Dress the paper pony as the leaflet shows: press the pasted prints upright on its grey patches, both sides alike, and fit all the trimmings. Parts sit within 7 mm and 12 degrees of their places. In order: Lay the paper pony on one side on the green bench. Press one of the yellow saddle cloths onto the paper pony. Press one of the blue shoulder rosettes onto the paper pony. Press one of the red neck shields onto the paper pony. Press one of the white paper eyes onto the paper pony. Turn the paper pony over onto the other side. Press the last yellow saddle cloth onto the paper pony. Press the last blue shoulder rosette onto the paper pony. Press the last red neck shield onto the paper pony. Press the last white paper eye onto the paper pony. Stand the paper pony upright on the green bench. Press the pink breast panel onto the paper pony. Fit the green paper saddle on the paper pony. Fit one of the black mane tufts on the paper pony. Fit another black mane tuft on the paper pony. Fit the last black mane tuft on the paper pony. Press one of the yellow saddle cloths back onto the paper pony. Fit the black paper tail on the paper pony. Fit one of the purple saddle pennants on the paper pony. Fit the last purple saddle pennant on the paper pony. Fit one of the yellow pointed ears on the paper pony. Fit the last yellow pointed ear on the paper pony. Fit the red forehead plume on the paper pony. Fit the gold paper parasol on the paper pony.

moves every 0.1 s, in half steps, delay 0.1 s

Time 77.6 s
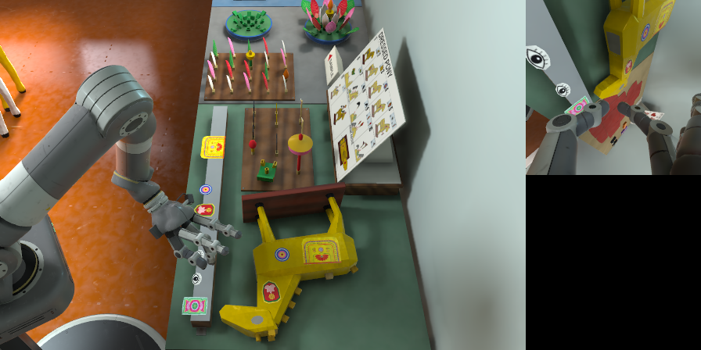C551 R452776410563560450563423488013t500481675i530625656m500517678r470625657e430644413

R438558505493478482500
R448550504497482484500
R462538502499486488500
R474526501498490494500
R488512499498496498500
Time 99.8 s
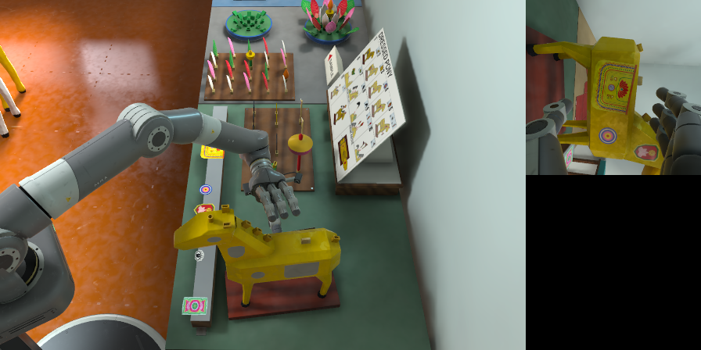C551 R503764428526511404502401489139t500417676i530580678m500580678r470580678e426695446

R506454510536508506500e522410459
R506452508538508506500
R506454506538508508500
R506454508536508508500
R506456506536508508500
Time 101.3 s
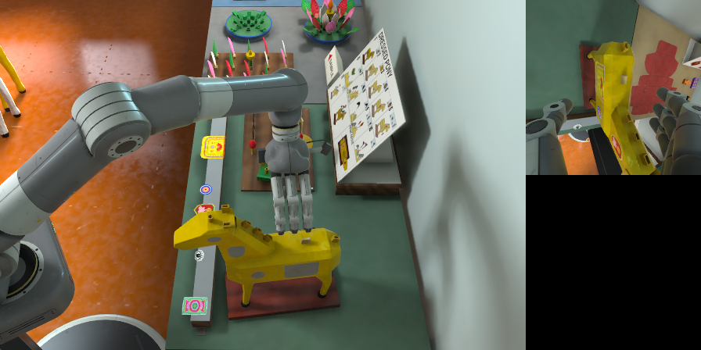C551 R507735421504591460509459409140t500417676i530581678m500580678r470580678e431637395

R504482454538500504500
R506484454540500506500
R506488454540500506500
R504494452538500504500
R504500452538500504500e488502411
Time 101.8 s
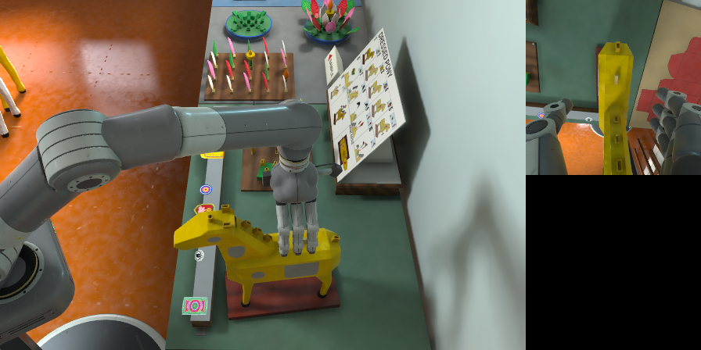C551 R508731410501600494511494401140t500417676i530581678m500580678r470580678e426629372

R504506452538502506500e494514410
R506512452538502506500
R504518454538500504500
R502522454538500504500
R504522454540500504500
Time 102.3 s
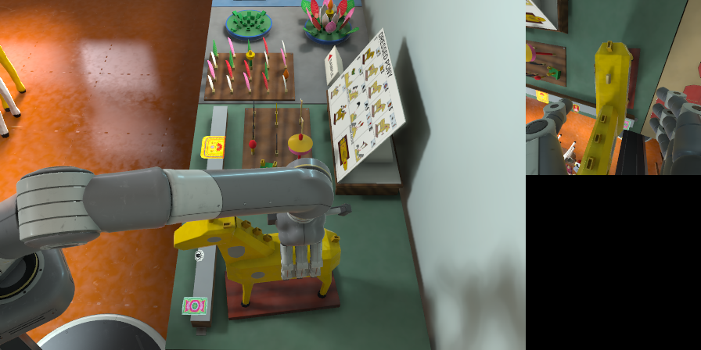C551 R509733398497596528510529405140t500417676i530581678m500580678r470580678e424632349

R506522454540500504500
R504524454538500506500
R502526458538500506500
R504528464538500504500e504580422
R503532470538500504500
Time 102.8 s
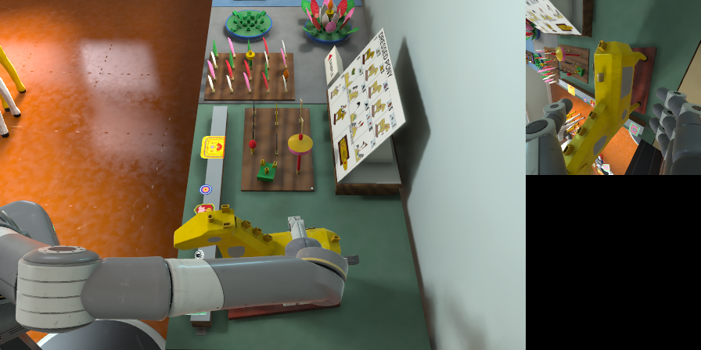C551 R510739387493580560508561421140t500417676i530581678m500580678r470580678e425647327

R501534476538500504500
R501536486538500504500
R500540490538500504500
R500544496538500504500
R500544500536502504500
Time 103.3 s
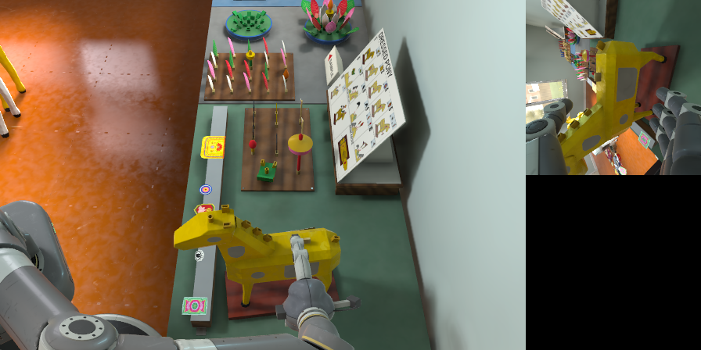C551 R511749383491553584506585447140t500417676i530581678m500580678r470580678e427671312

R500544502536502504500
R500546502538500504500e510612492
R500546504538500504500
R500544504536500504500
R498538504532500503500
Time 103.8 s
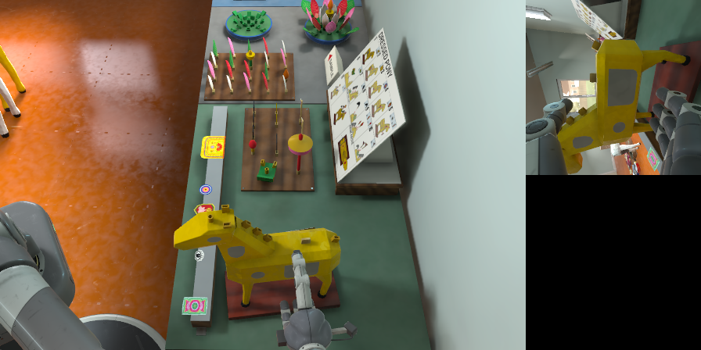C551 R511760384490520597502598480140t500417676i530581678m500580678r470580678e429700308

R498534504526500503500
R500526504520500503500
R500518502514500503500
R500508502508500500500
R500502500
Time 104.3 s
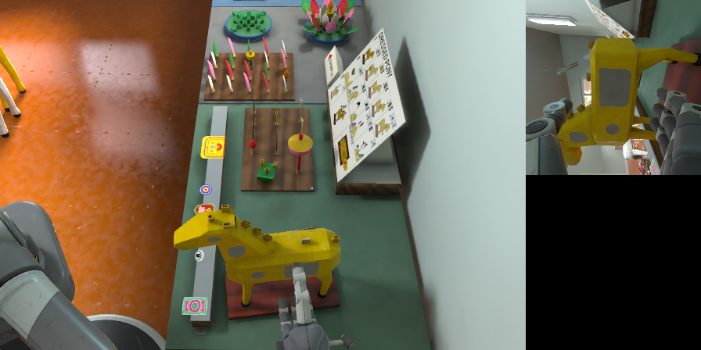C551 R510767384489501599500600499140t500417676i530581678m500580678r470580678e431718313

R498500500
hold
R500500506t500504500i500496500m500497500r500497500
R499498526t500507502i500496501m500497501r500497501
R496498548t500503500i500497500m500498500r500497500e496500498
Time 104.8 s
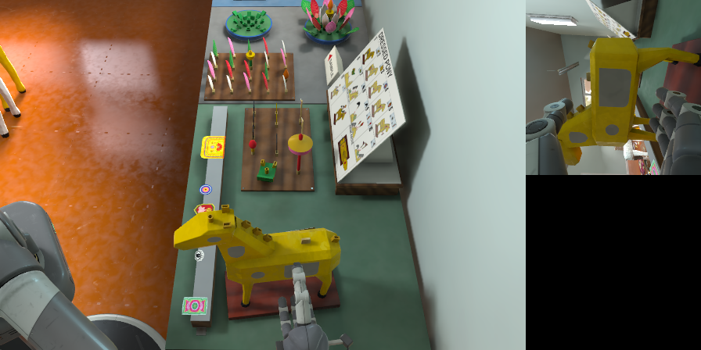C551 R510767385489500599500600500136t500419676i530578678m500579678r470579678e431719314

R495500558t500507502i500496501m500496501r500496501
R495502560t500514502i500492501m500492501r500492501
R495502560t500501500i500499500m500499500r500499500
R493500558500498500500t500495498i500503499m500503499r500503499
R496500548
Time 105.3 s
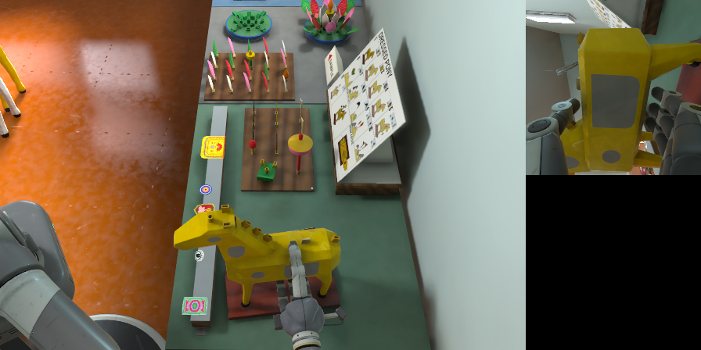C551 R509767402489500599500600500122t500428678i530573679m500573679r470573679e432719315

R498500536
R497500518
Rt500499500
R500500498
hold
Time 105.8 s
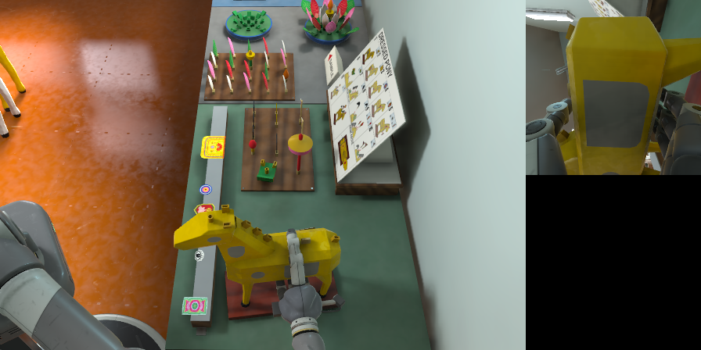C551 R508767408488500599500600500133t500421676i530577678m500577678r470577678e434719316

Rt500506500i500495500m500495500r500495500
Rt500513500i500488500m500488500r500488500
Ri500488500m500488500r500488500
Ri500488500m500488500r500488500
Rt500505500i500489500m500488500r500488500
Rt500504500i500499500m500500499r500501500
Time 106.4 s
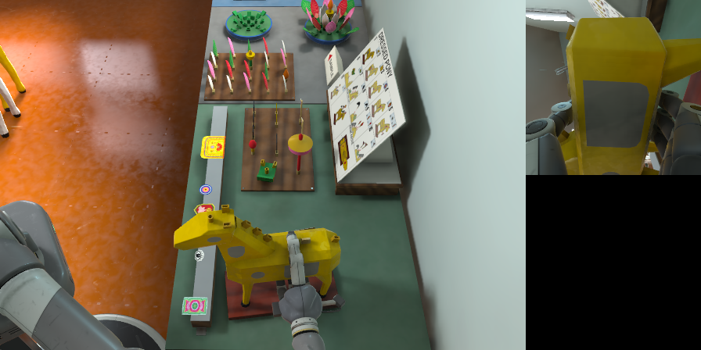C551 R508767408488500599500600500108t500433676i530564678m500564678r470564678e434719316

Rt500506500i500502500m500502500r500502500
Rt500501500i500496500m500496500r500496500
Rt500510501i500487500m500487500r500487500
Rt500521500i500481500m500481500r500481500
Rt500524500
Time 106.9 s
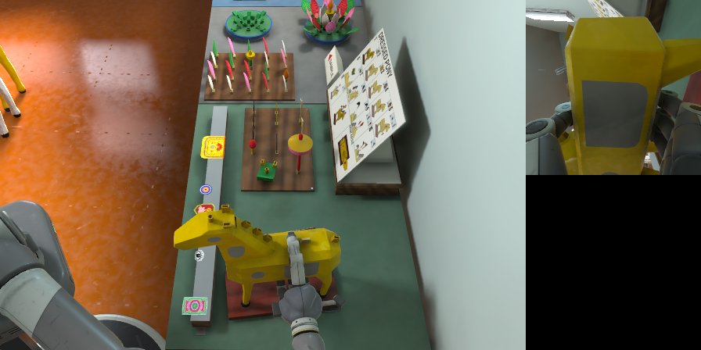C551 R508767408488500599500600500103t500435676i530562678m500562678r470562678e434719316

Rt500527499i500480500m500481500r500481500
hold
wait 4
R500494500
hold
hold
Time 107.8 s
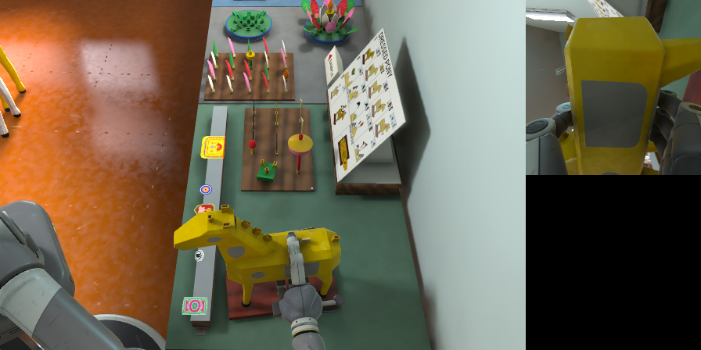C551 R508767408488500599500600500102t500436676i530561678m500561678r470561678e434719316

hold
R500486502498500502500
R500474502494502502500
R504472502484504499500
R508476502476504499500e497440484
R512478503468504499500
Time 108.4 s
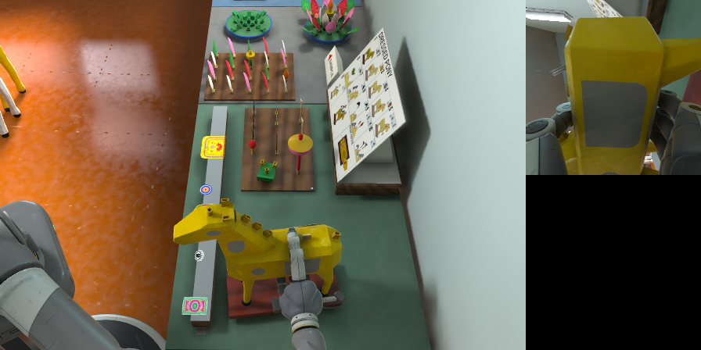C551 R509764408490506599501600495102t500436676i530561678m500561678r470561678e433713314

R514478505464506498500
R514482505462508500500
R514488505462508500500
R514492505462506500500
R514496507462506500500
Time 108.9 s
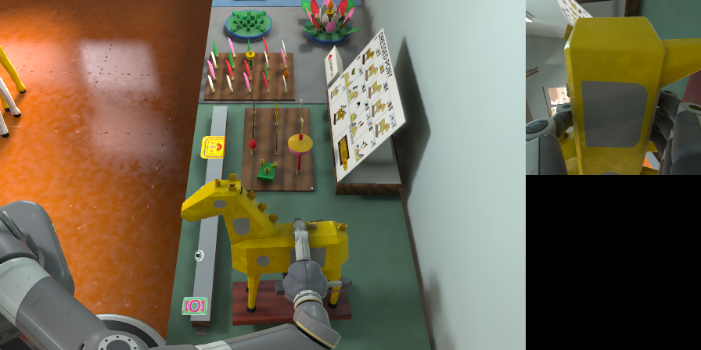C551 R513760409496537593502593463102t500436676i530561678m500561678r470561678e433690314

R514502507462506500500
R514508507462508502500
R514512507462508502500
R514516507460506502500e517436567
R514520507460506502500
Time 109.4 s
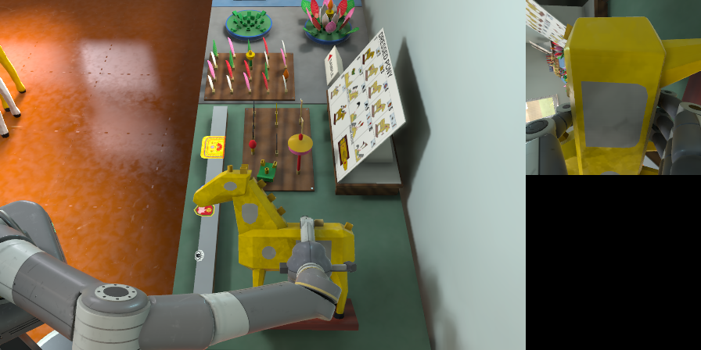C551 R517763411502566575498575434102t500436676i530561678m500561678r470561678e437669326

R514526507460506502500
R514530507460506504500
R514532507460506504500
R514536507460506504500
R514542509460508504500
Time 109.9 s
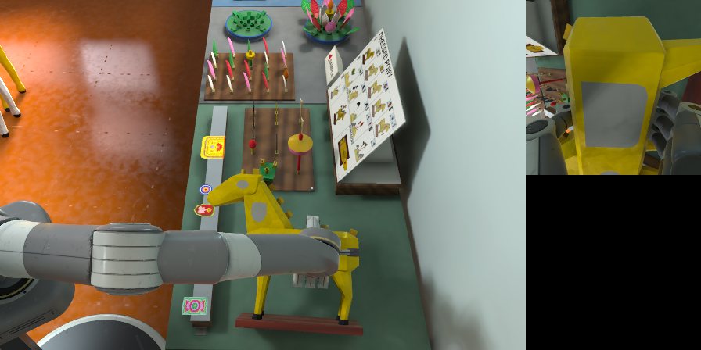C551 R521773413504588548493548412102t500436676i530561678m500561678r470561678e442658347

R516546509460508506500
R516546509460506506500
R514544507462504506500
R512540505466504506500
R510538504470504505500
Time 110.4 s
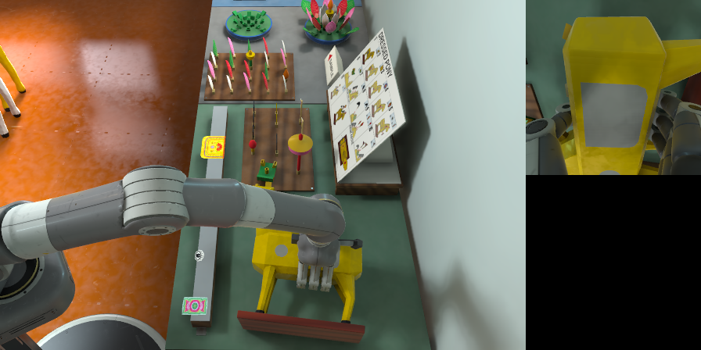C551 R525786414502599516486516402102t500435676i530560678m500560678r470560679e448661374

R508534504472504505500
R506530504474504505500
R506528504478504505500
R504524502484502505500e509546532
R502518500490500504500
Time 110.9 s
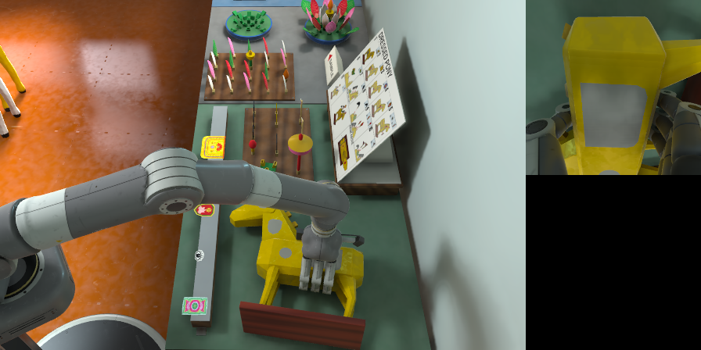C551 R528796415499600494481494402102t500435676i530560678m500560678r470560679e451672392

R500514498
R498510498
hold
R498500500t500528499i500483499r500483499
hold
